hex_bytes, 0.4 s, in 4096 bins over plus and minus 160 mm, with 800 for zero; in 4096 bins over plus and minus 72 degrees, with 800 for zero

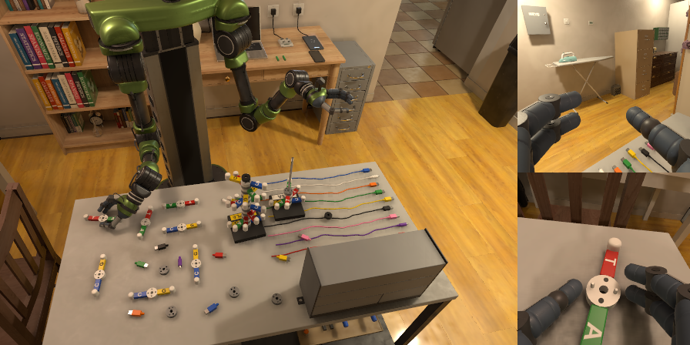R -565 1057 783, -86 50 -7, -21 -22 95, 41, tips 0 -29 145, 12 28 147, -12 28 147. L 348 737 1081, 92 2 -39, -39 14 -91, 43, tips 0 31 145, 12 -30 146, -12 -30 146. Base. Camera 1837, 2 72 70, 100 -2 0

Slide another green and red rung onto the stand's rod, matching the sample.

7F87FC800800805804C588008208008007D58008007D58007FF7FB800800800800A75800800800800800800800800800800800800
